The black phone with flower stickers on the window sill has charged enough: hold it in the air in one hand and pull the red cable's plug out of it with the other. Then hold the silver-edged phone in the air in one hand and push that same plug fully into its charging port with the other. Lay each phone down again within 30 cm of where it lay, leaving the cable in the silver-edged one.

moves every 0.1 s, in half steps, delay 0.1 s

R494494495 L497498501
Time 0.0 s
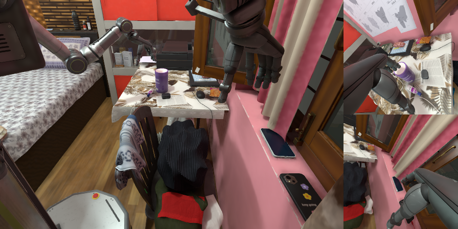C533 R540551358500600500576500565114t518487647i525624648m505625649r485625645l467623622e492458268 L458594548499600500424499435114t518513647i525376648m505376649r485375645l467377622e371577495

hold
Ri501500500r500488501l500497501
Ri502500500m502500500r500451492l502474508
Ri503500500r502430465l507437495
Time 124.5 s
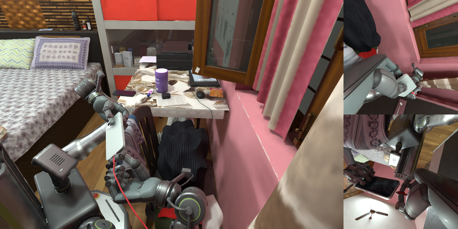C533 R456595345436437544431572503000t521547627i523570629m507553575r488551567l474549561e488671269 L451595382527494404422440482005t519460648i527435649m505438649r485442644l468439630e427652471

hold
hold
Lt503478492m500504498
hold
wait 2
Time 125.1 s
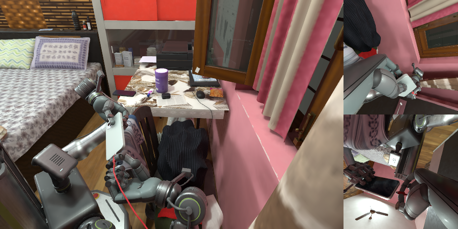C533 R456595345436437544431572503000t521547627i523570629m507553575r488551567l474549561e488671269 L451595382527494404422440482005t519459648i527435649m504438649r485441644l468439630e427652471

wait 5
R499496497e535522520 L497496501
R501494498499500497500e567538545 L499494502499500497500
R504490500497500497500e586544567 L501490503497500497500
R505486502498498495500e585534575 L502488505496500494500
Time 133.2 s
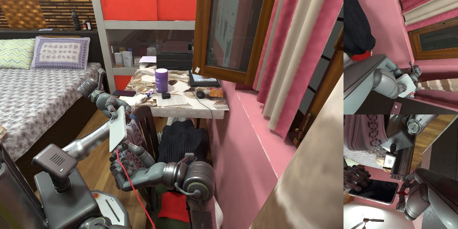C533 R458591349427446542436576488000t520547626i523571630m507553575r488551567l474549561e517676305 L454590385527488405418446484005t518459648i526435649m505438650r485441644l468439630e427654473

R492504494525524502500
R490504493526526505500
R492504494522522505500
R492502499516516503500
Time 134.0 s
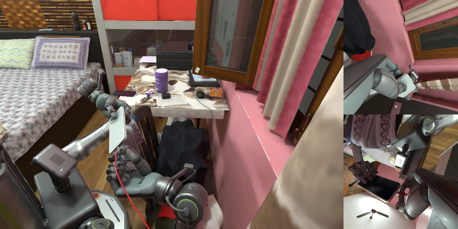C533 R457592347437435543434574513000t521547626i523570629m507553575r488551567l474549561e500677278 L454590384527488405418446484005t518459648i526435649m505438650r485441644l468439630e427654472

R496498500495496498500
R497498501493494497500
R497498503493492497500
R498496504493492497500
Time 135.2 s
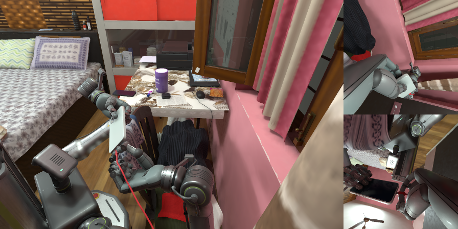C533 R457592348428445542437578494000t520547626i523570630m507553575r488551567l474549561e515677301 L454590385527488405418446483005t518459648i526435649m505438650r485441644l468439630e427654472

hold
hold
hold
hold
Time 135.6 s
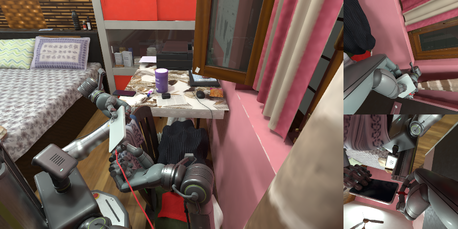C533 R457592349427445542437578493000t520547626i523571630m507553575r488551567l474549561e516676303 L454590385527488405418446483005t518459648i526435649m505438650r485441644l468439630e427654473

hold
hold
hold
hold
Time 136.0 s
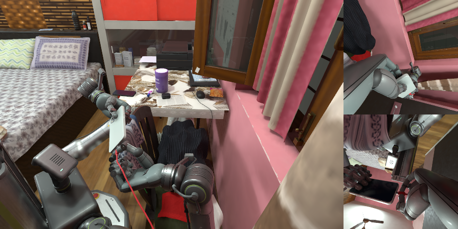C533 R457592349427445542437578493000t520547626i523571630m507553575r488551567l474549561e516676303 L454590385527488405418446484005t518459648i526435649m505438650r485441644l468439630e427654473

hold
hold
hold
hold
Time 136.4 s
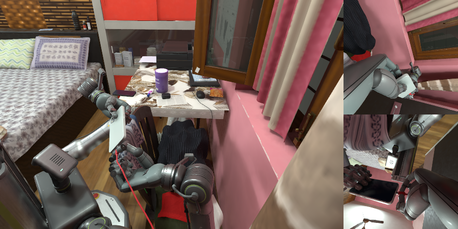C533 R457592349427445542437578493000t520547626i523571630m507553575r488551567l474549561e516676303 L454590385527488405418446484005t518459648i526435649m505438650r485441644l468439630e427654473

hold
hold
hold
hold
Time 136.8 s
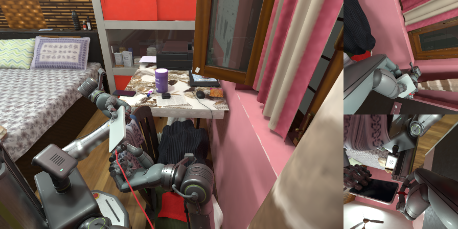C533 R457592349427445542437578493000t520547626i523571630m507553575r488551567l474549561e516676303 L454590385527488405418446484005t518459648i526435649m505438650r485441644l468439630e427654473

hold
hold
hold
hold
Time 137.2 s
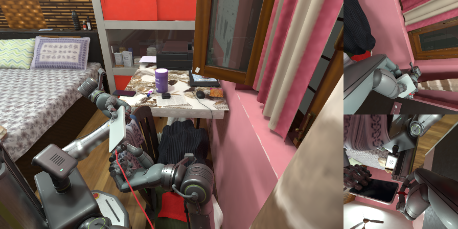C533 R457592349427445542437578493000t520547626i523571630m507553575r488551567l474549561e516676303 L454590385527488405418446484005t518459648i526435649m505438650r485441644l468439630e427654473

R495500502500502509500
R495500502501502518500 Lt505478493m500505498
R495500502504500520500
R496500505507498514500
R495498506506500496500
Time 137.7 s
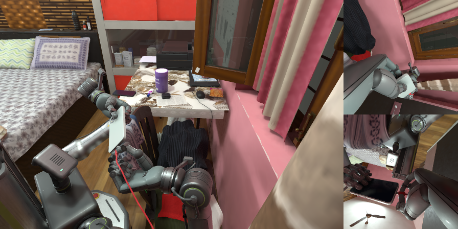C533 R457592348432440542432573494000t520547626i523570629m507553575r488551567l474549561e514678296 L454590384527488405418446484005t519459648i526435649m505438650r485441644l468439630e427654472

R495496506503504479500
R494494504497510468500
R493492506492514468500
R495492506495508482500
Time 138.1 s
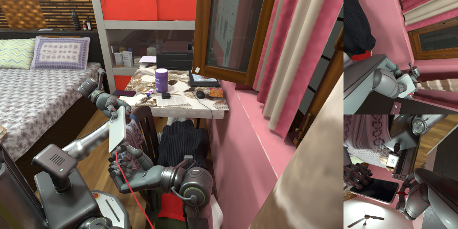C533 R457592348429444542437577496000t520547626i523570629m507553575r488551567l474549561e515677300 L454590385527487405418446484005t519460648i526435649m505438650r485441644l468439630e427654473

R497494507498496499500
R499498508500486515500
R500500509498480523500
R498498510493490516500
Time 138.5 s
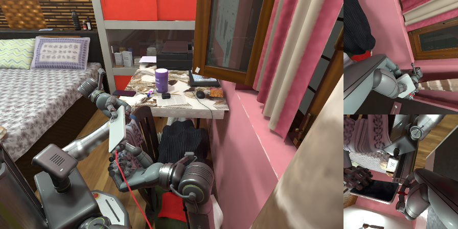C533 R457592349426448544440580494000t520547626i523570629m507553575r488551567l474549561e516675305 L454590385527487405418446484005t519460648i526436649m505438650r485441644l468439630e427654473

R496494509489500504500
R495494506494504495500
R493494506500502491500
hold
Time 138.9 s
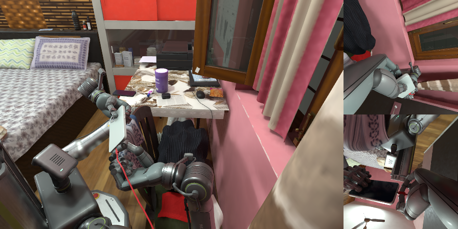C533 R457591349428446543436576489000t520547626i523570629m507553575r488551567l474549561e517676305 L454590385527487405418446483005t519460648i526436649m505438650r486441644l468439630e427654473

hold
hold
hold
hold
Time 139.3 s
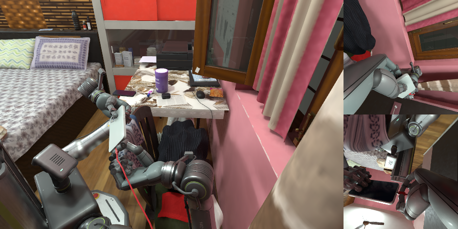C533 R457591349427448543438578489000t520547626i523570629m507553575r488551567l474549561e517675307 L454590385527487405418446483005t519460648i526436649m505438650r486441644l468439630e427654473

Lt503477492m501505498r500501500
hold
hold
hold
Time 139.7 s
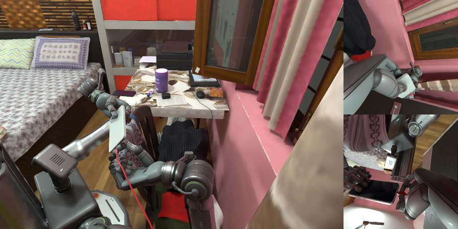C533 R457591349426448543438578489000t520547626i523570629m507553575r488551567l474549561e517675307 L454590385527487405418446483005t519460648i526436649m505438650r485441645l468439630e427654473

hold
hold
hold
hold
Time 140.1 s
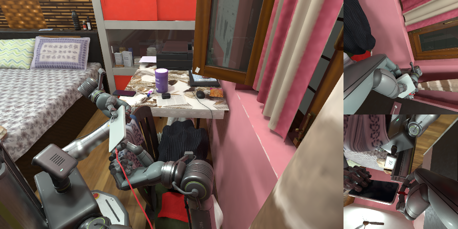C533 R457591349426448543438578489000t520547626i523570629m507553575r488551567l474549561e517675307 L454590385527487405418446483005t519460648i526436649m505438650r485441645l468439630e427654473

hold
hold
hold
hold
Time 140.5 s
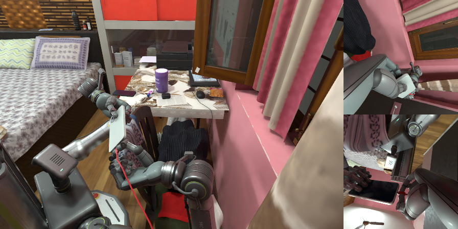C533 R457591349426448543438578489000t520547626i523570629m507553575r488551567l474549561e517675307 L454590385527487405418446484005t519460648i526436649m505438650r485441645l468439630e427654473

hold
R495500506506506501500 Lt504468487i498519491m500507497r500503498
R494500508511510505500 Lt505464484i497522490m500508496r500504498
R494500508512504508500 Lt505462483i497524489m500510496l500501500
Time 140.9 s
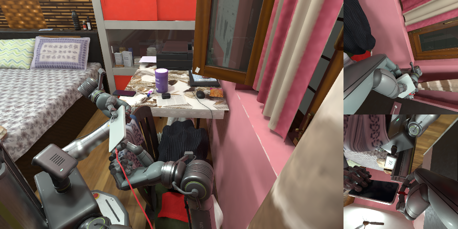C533 R457591350427447543438578490000t520547626i523570629m507553575r488551567l474549561e517675306 L454590385527487405418446484005t519459648i527436649m505438650r485441644l468439630e427654473

R496498509507492510500
R498496510498486499500 Li495524488
R500494511492488488500 Li499523489m501511495
R496492509488498484500
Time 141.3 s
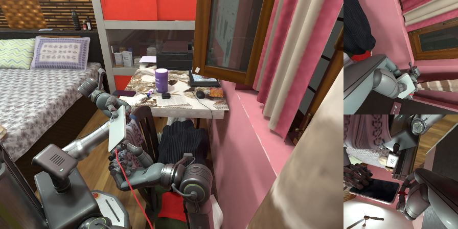C533 R457591350428443540435576492000t520547626i523570629m507553575r488551567l474549561e517677303 L454590385528487405418446483004t519459648i523436649m504438650r485442644l467440630e427654473

R491492509487508490500
R490494509490514502500
R492498508499518513500 L497498488500500500500
R493500510509514510500
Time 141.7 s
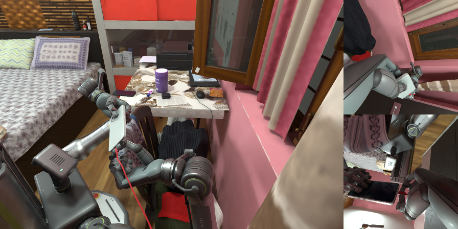C533 R457591350426450545440579488000t520547626i523571629m507553575r488551566l474549561e518674309 L454590385528487405418446483004t519459648i525436649m504439650r485442644l467440630e427654473

R495502511518506504500 Lt503462483r501503499
R496500514518494493500
R498500514513486490500
R498496514500482496500
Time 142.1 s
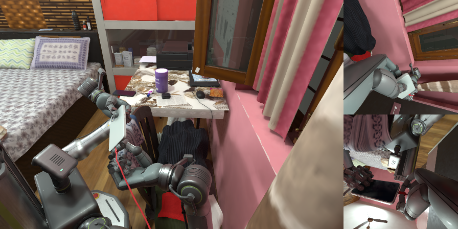C533 R457591351430445545436577495000t519547626i523570629m507553575r488551566l474549561e516676302 L454590386528487405418446483004t519459648i525436649m504439650r485442644l467440630e427654473

R497494512488484503500
R494492508483494503500
R492492508484506502500
R490494507494516493500
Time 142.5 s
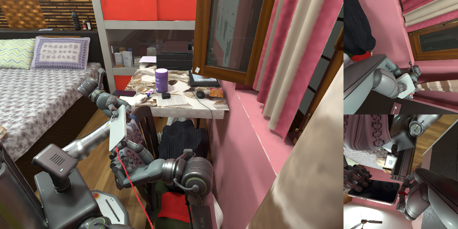C533 R457591351426447541438577487000t519547626i523571629m507553575r488551566l474549561e519676309 L454590386528487405418446483004t519459648i525436649m504439650r485442644l467440630e427654473

R490496507505518489500
R492498508510510493500
R496500509508498501500
R498500510506494505500
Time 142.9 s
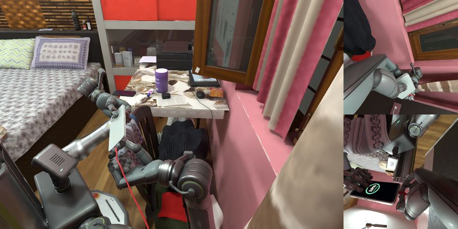C533 R456591351428449547439579491000t520547626i523571629m507553575r488551566l474549561e517674307 L454590386528487405418446483004t519459648i525436649m504439650r485442644l467440630e427654473

hold
hold
Lt502462483m502511494
R497496507500500500500
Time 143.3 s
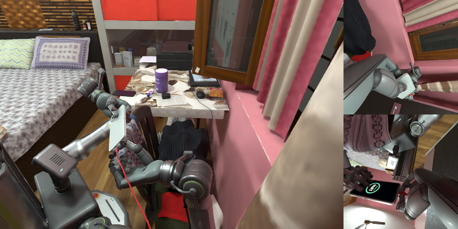C533 R457591351428447544438578492000t519547626i523571629m507553575r488551566l474549561e517675307 L454590386528487405418446483004t519459648i525436649m504439650r485442644l467440630e427654473

hold
Lm500509496
hold
hold
